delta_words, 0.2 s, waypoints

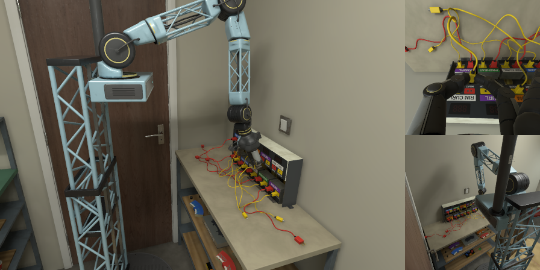R 269 539 1093, 36 93 9, -26 1 97, 7, tips 0 -17 175, 30 127 155, 0 13 177, -30 126 155. Base. Camera 737, 1 34 94, 100 -2 0

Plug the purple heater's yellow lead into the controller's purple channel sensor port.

R right 10 down 6 away 44 ccw 9 close 7t500523488i500500500m500465480r500500500 B500500500
